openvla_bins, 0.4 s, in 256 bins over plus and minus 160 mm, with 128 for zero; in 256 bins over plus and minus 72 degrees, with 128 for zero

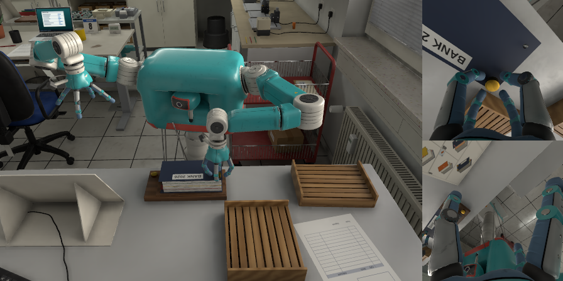R -438 -125 1104, 4 81 58, 0 -58 81, 126, tips 0 -72 124, 96 0 109, 0 72 124, -96 0 109. L 24 117 1116, 2 82 57, 14 -57 81, 38, tips 0 26 123, 26 0 123, 0 -26 124, -26 0 123. Base. Camera 1583, -2 -82 -57

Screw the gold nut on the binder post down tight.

128 128 128 128 128 128 255 128 128 128 128 128 128 128 128 128 128 128 128 128 128 128 128 129 128 57 128 123 128 124 128 128 128 132 128 132 128 128 128 128 128
